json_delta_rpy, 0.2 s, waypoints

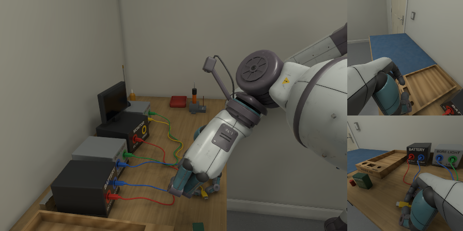R 614 151 -1, -17 54 -83, 97 26 -3, 4, tips 24 40 132, 28 72 135, 9 56 79. L 648 381 251, 52 -27 -81, -18 -96 21, 10, tips 24 -37 134, 26 -80 135, 9 -55 93. Base. Camera 570 807 594, 17 -89 -43, -98 -18 -3

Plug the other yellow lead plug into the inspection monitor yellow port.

{"right": {"position": {"x": -0.1, "y": -0.5, "z": 4.1}, "grip": 0.00, "thumb": {"thumb_x": 0.8, "thumb_y": 5.7, "thumb_z": -1.7}, "index": {"index_x": 0.8, "index_y": -5.7, "index_z": -2.4}, "middle": {"middle_x": 0.0, "middle_y": 0.1, "middle_z": 0.0}}, "left": {"position": {"x": 0.0, "y": -0.3, "z": -0.6}, "thumb": {"thumb_x": 0.1, "thumb_y": 0.1, "thumb_z": -0.1}, "index": {"index_x": 0.0, "index_y": -0.1, "index_z": 0.0}, "middle": {"middle_x": 0.0, "middle_y": 0.0, "middle_z": -0.1}}, "base": {"forward": 0.0, "left": -0.1, "turn_left": 0.0}}
